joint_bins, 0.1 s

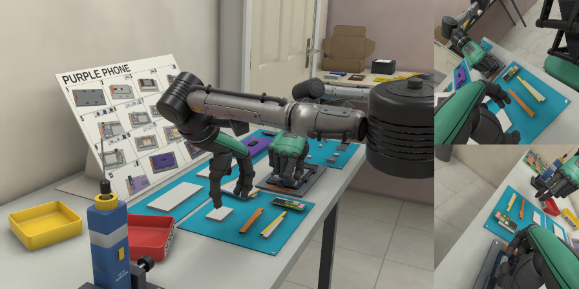R joints 68 18 -64 78 82 -69 -39, 514 56 866, -2 -1 -100, 5 100 -1, 3, tips 18 33 107, 18 58 108, 7 44 69, -10 41 61, -21 40 55. L joints 87 49 -79 59 120 -91 -93, 550 298 925, 0 0 -100, 21 98 0, 49, tips 15 -15 124, 23 -79 125, 6 -79 125, -10 -40 66, -22 -39 60. Torso joints 242. Base. Camera 216 945 1263, 46 -83 -31, -87 -49 1

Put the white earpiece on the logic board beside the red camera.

128 128 128 128 128 128 128 0 128 128 128 128 128 128 128 128 128 128 128 128 128 128 128 128 128 128 128 128 128 128 131 128 128 128 128 128 128 128 128 128 128 128 128 128 128 128 128 128 128 128
